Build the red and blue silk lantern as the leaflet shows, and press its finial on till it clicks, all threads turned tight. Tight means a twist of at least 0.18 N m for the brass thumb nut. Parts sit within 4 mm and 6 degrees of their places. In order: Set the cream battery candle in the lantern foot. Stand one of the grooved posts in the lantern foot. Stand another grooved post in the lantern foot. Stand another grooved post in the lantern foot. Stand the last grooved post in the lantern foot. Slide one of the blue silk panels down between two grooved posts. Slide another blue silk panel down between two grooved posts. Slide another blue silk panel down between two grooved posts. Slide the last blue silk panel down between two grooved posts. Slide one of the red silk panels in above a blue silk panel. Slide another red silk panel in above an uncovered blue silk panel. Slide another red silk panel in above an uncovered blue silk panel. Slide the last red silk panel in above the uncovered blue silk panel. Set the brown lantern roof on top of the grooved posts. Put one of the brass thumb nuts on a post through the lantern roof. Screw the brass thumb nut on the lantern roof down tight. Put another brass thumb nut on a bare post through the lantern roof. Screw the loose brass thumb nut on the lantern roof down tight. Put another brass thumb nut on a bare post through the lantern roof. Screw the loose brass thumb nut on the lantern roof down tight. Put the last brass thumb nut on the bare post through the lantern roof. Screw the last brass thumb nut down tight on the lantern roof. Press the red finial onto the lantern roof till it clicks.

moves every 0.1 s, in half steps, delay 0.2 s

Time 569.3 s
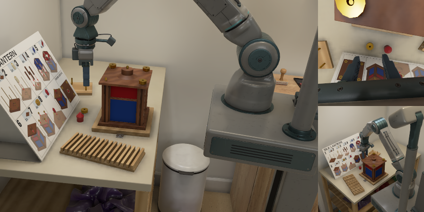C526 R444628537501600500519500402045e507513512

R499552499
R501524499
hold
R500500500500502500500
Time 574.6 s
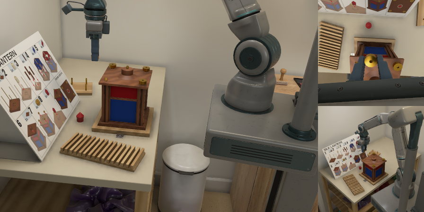C526 R455597524500600500484500599025e532496527

R511496491500422500500
R511496488500422500500
R511496488500422500500
R511496488500424500500
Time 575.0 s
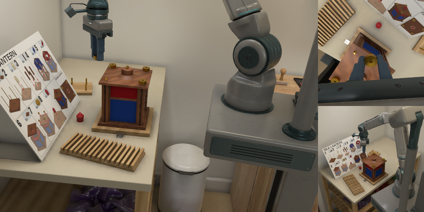C526 R457596522501600500433501574025e534496531

R511498488500424500500
R511498488499422499500
R512500490499422499500e508508527
R511500488500422500500e508508527
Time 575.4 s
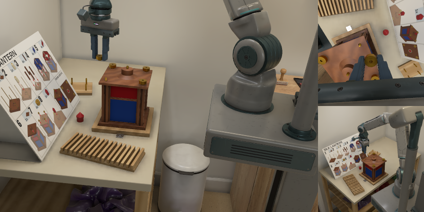C526 R459595520501600500406501533025e536496534

R511500488499422501500
R511500488500424500500
R512504490500424500500
R511512488500424500500
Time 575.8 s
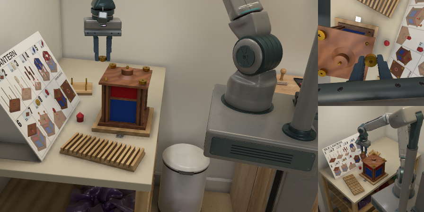C526 R462595517501600500405501469025e538498539

R509530490499430499500
R507546493499442499500
R504548496500466500500
R501538496
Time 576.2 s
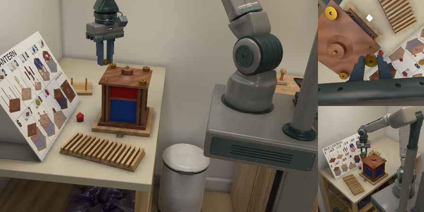C526 R464598515501600500435501424025e537501544

R500520497499498501500
hold
R501500501500500500500
hold
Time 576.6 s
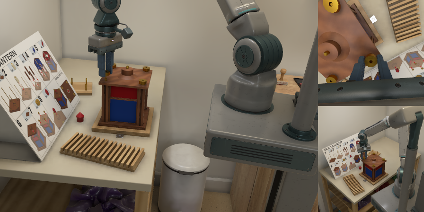C526 R465607514501600500448500415025e534505547

hold
R501502501
R501506501
R500508500
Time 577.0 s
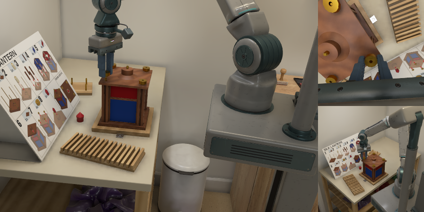C526 R465607514501600500448500415025e534505547

R500510500
R500510500
R500512500
R500512500
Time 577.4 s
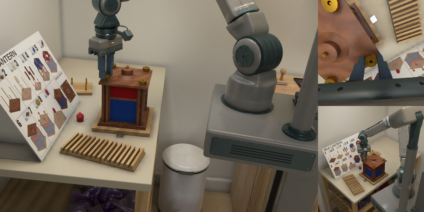C526 R465608514501600500448500415025e533505547

hold
R500500500
hold
hold
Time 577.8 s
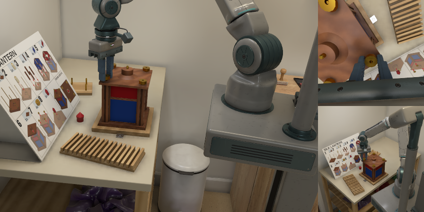C526 R465610514501600500448500415025e532506547

hold
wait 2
R501500501500550500500
R501500501500600500500
R501500501501620499500
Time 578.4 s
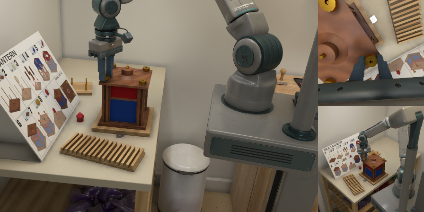C526 R465610514501600500448500415025e532506547

R501500501501622499500
R500500500501622499500
R500500500501622499500
R500500500501622499500
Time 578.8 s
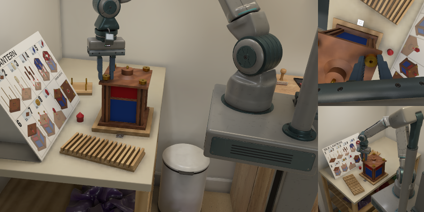C526 R465610514501600499406501467025e532500538

R500500500501622499500e497488465
R499500501501622499500
R499500501501622499500
R499500501501622499500
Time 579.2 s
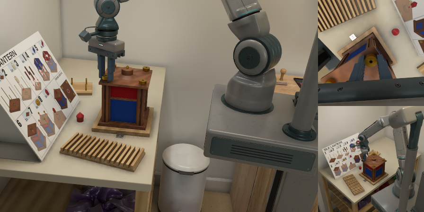C526 R465610514501600499422501563025e532497529

R499500501501620501500
R499500501501620501500
R499500501501622501500
R499500501501622499500
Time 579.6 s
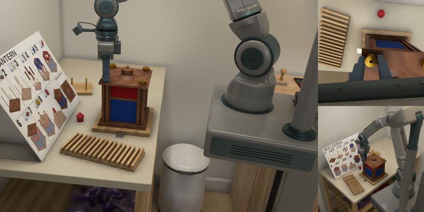C526 R465610514501600499500501600025e532494521

R499500501501622499500
R499500504503622500500
R499500504503622500500e499498475
R499500504503622500500
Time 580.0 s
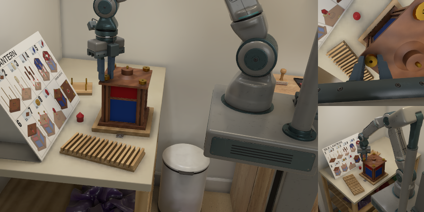C526 R465610514501600499578500562025e531493514

R500500503503622500500
R500500503503622500500
R500500503501622501500
R502500504501622501500
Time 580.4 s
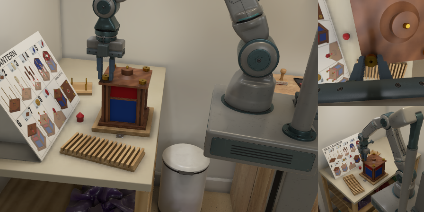C526 R465610514500600500597500478025e530493508

R502500504500606500510
R502500504500522500509
R501500501500432500500
R500500500500386500500
